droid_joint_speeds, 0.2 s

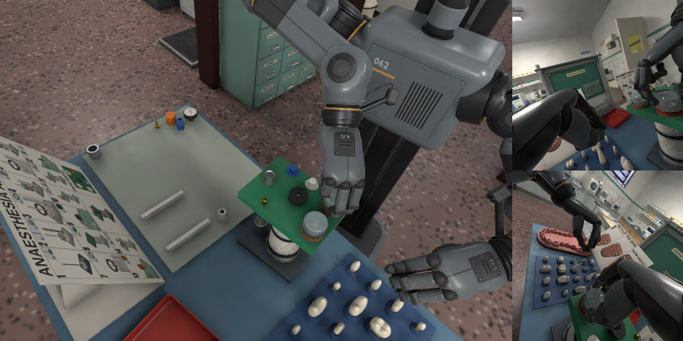R joints 111 67 -88 133 79 -52 62, 472 32 246, 1 4 -100, 79 61 3, 33, tips 17 22 123, 26 71 124, 6 72 124, -14 43 56. L joints 11 43 7 135 66 -68 22, 529 177 236, 23 -53 -82, -84 32 -44, 0, tips 15 -38 123, 24 -49 124, 6 -50 124, -13 -51 121. Torso joints 611. Base. Camera 849 101 723, -53 -35 -77, -62 78 7

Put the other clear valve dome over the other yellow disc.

[0.07, -0.10, -0.04, 0.04, -0.22, -0.27, 0.62, 0.81, -0.002, -0.006, 0.002, 0.000, 0.000, 0.000, 0.000, 0.000, 0.000, 0.000, 0.000, 0.000, 0.00, 0.00, 0.00, 0.00, 0.00, 0.00, 0.00, 1.00, 0.000, 0.000, 0.000, 0.000, 0.000, 0.000, 0.000, 0.000, 0.000, 0.000, 0.000, 0.000, 0.000, 0.000, 0.000, 0.00]
